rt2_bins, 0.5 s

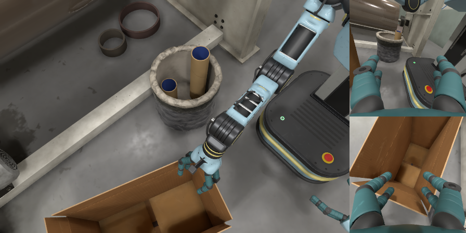R 664 -149 544, 51 5 -86, 10 -100 0, 61, tips 19 -39 131, 19 38 131, -19 38 131, -19 -38 131. L 345 165 468, -31 -94 -16, -93 26 25, 112, tips 19 66 131, 19 -66 131, -19 -66 131, -19 66 131. Camera 791 -46 1356, -24 -33 -91, -76 65 -4

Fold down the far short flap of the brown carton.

0 131 133 128 127 132 124 114 128 128 128 128 128 128 128 128 128 128 128 128 128 128 128 128 128 128 0 128 128 128 128 128 128 128 128 128 128 128 128
